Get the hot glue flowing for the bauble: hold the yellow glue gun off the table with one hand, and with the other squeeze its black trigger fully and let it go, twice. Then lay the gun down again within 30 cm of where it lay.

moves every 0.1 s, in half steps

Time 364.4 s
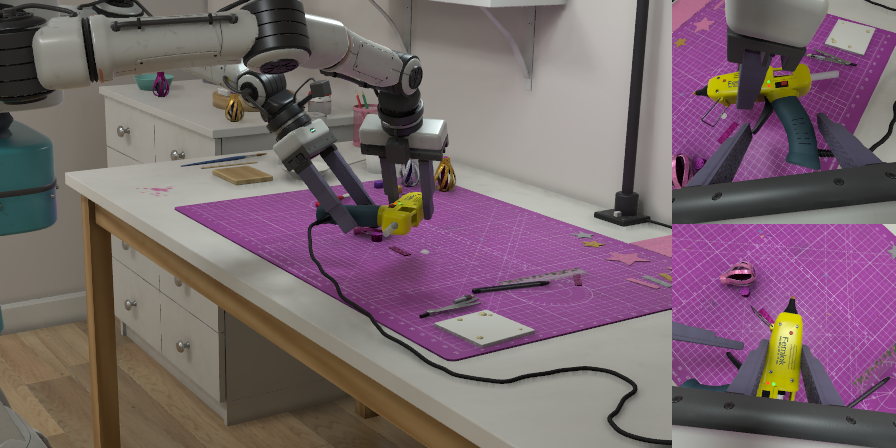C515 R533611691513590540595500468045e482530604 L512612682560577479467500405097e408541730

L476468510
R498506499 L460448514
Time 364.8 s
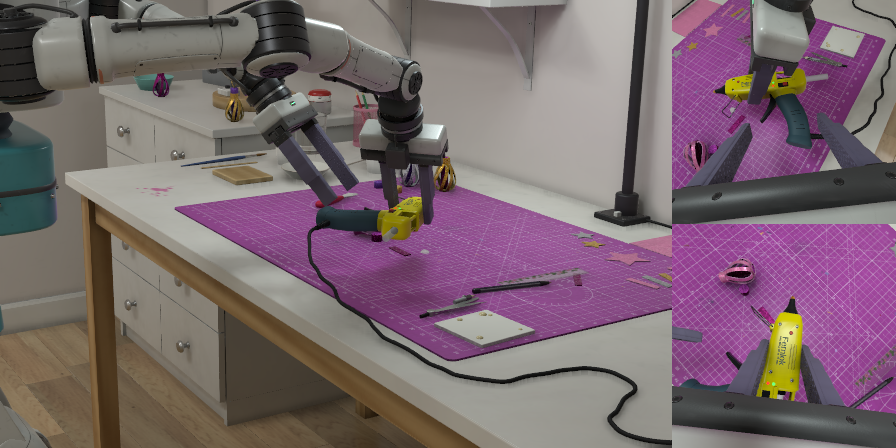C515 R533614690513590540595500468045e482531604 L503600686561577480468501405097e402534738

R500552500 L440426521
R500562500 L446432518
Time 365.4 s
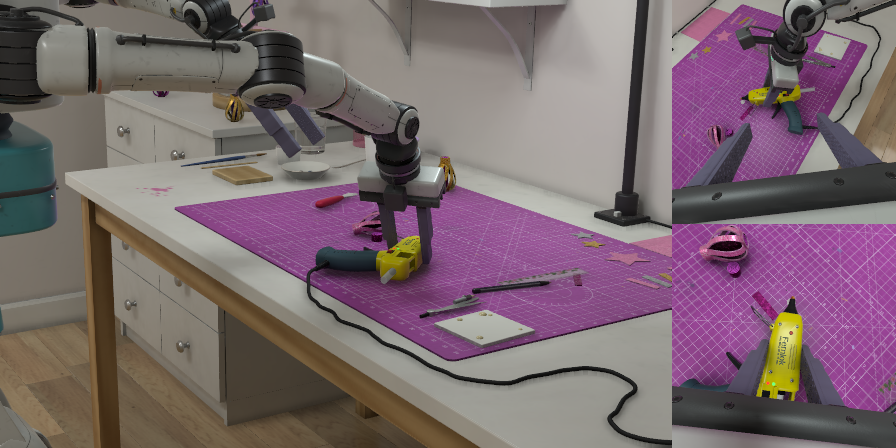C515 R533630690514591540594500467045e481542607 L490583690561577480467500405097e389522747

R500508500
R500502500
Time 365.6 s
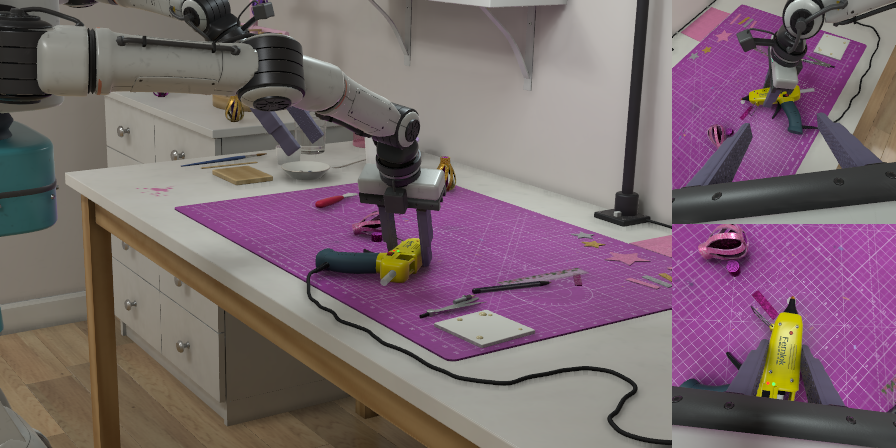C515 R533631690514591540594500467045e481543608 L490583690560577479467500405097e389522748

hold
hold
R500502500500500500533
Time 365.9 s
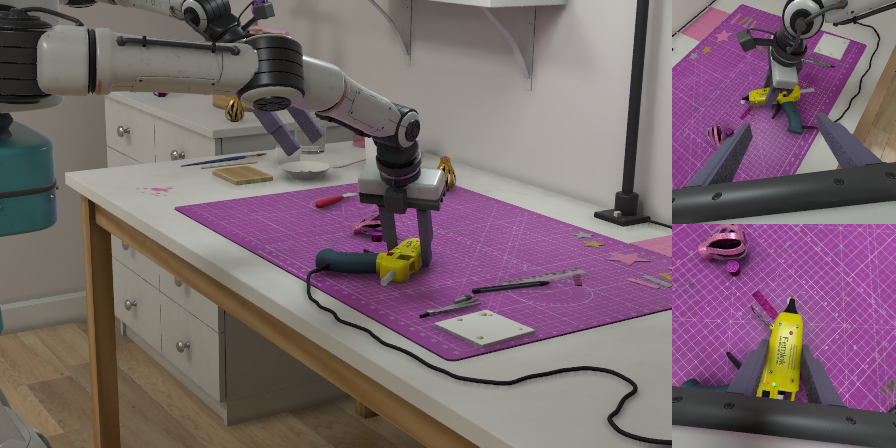C515 R533631691514591540594500467045e481543608 L490583690560577479467500405097e389522748

hold
hold
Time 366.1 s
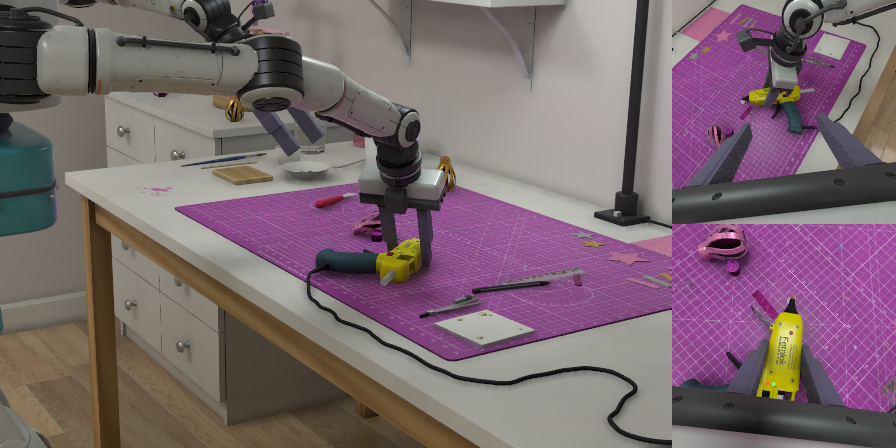C515 R533631691513591539594500467045e481543608 L490583690560577479467500405097e389522748

hold
hold
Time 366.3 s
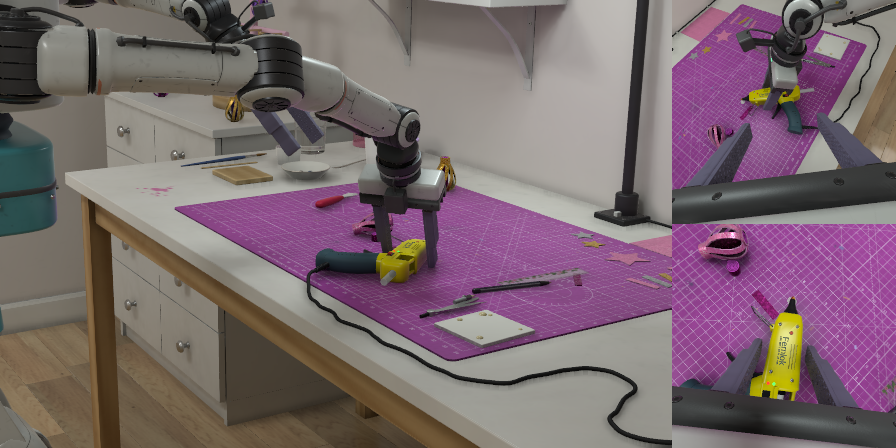C515 R533631691514591539594500467075e481543608 L490583690560577479467500405097e389522748

hold
R500500500
hold
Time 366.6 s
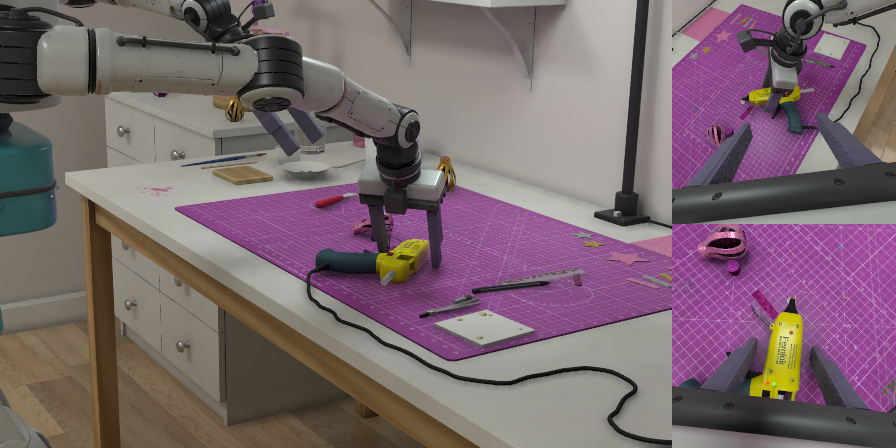C515 R533631691514591540594500467078e481543608 L490583690560577479467500405097e389522748

R499492497
R497480494
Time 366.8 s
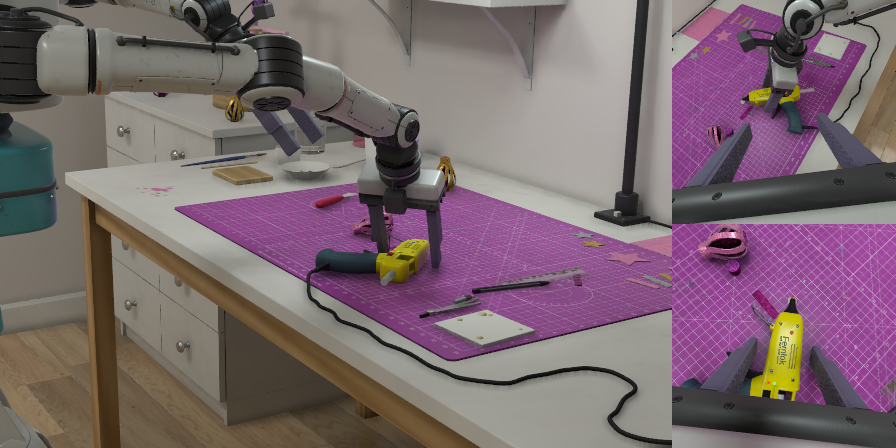C515 R533630690514591540594500467078e481542608 L490583690560577479467500405097e389522748

R496460486e510460478
R495440481e510444466
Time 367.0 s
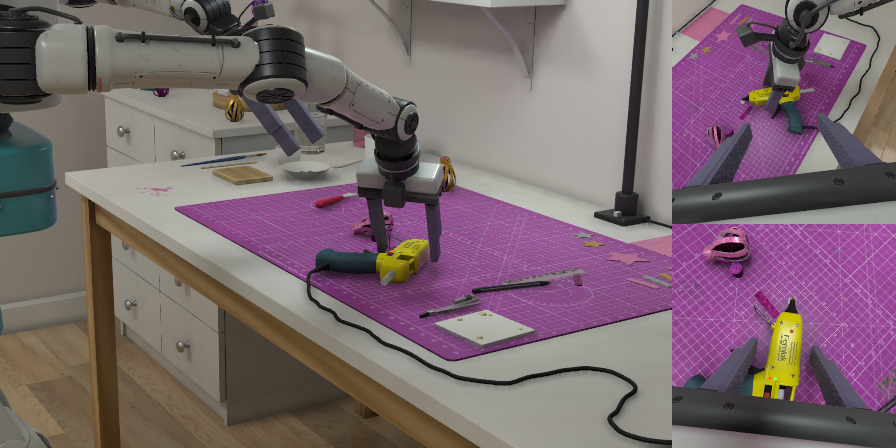C515 R532626689514591540594500467078e482538605 L490583690560577479467500405097e389522748

R491422474e510436455
R489410471e505432450
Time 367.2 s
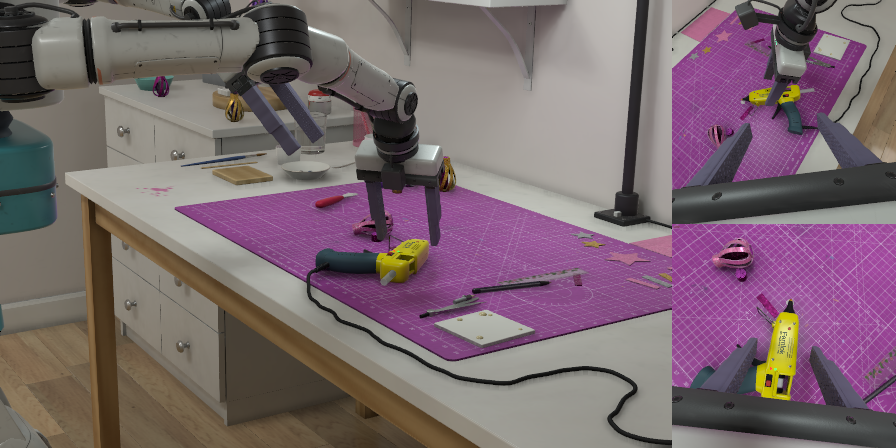C515 R531618686514591540594500467078e483531600 L490583690560577479467500405097e389522748

R489412471500498500500e502438453 L498502499
R491424474
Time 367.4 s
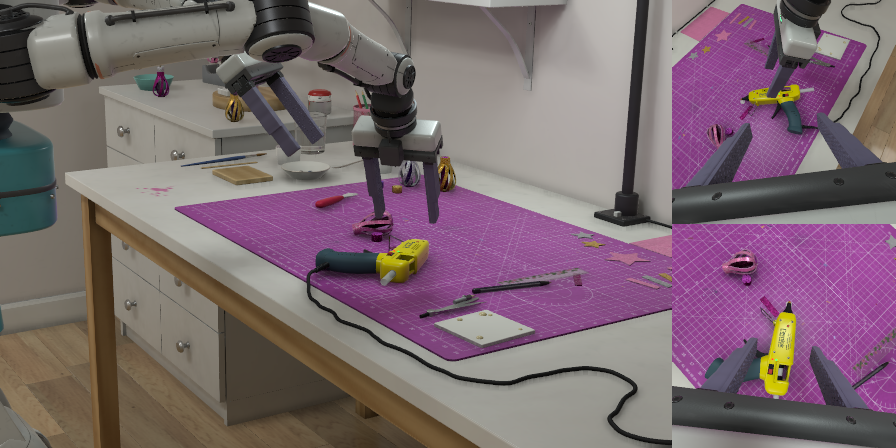C515 R530608683514591540594500467078e483524595 L490583690560577479467500405097e389522748

R493442480
R494458485
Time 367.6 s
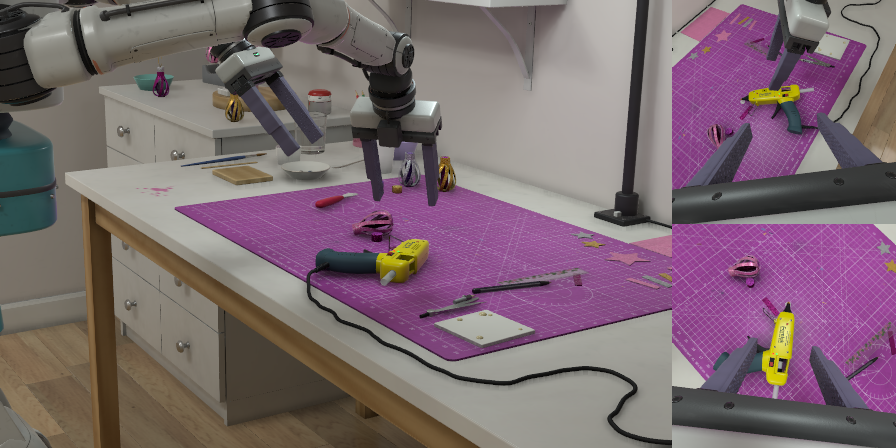C515 R529601681514591540595499467078e483520591 L490583690560577479467500405097e389522748

R498474492
R499488497
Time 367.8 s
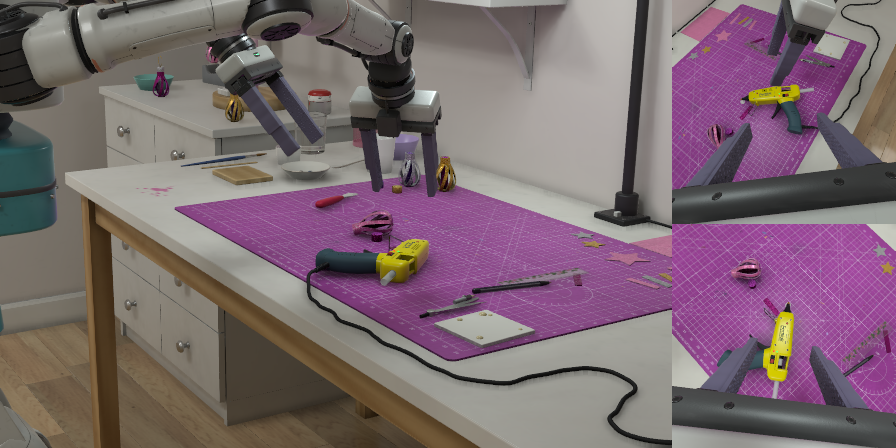C515 R529598680514591540595500467078e483518590 L490583690560577479467500405097e389522748

hold
hold
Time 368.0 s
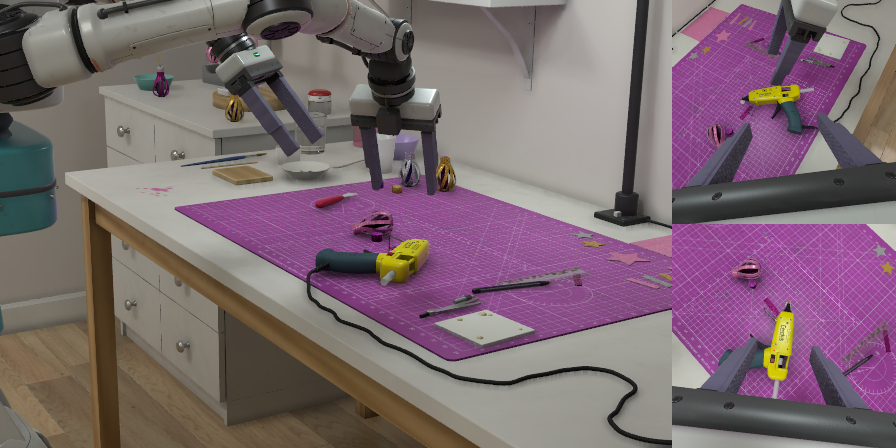C515 R529598679514591540595500467078e483518590 L490583690560577479467500405097e389522748

hold
hold
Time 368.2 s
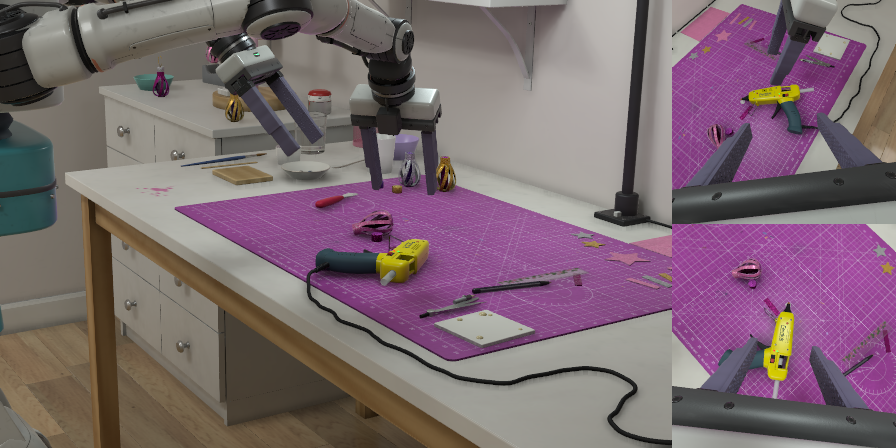C515 R529598680514591540595500467078e483518590 L490583690560577479467500405097e389522748

hold
hold
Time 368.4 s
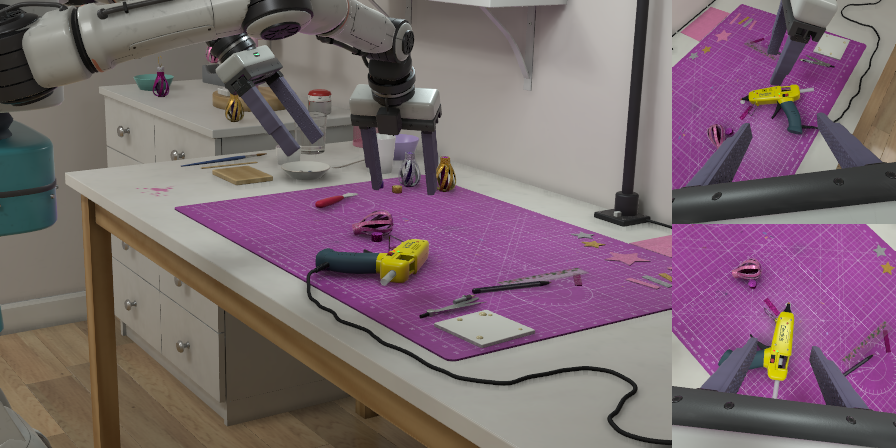C515 R529598680514591540595500467078e483518590 L490583690560577479467500405097e389522748

hold
hold
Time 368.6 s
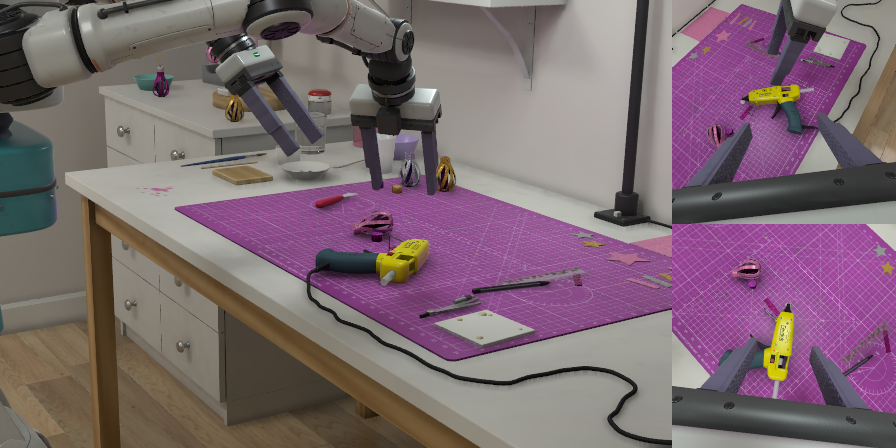C515 R529598680514591540595500467078e483518590 L490583690560577479467500405097e389522748

done
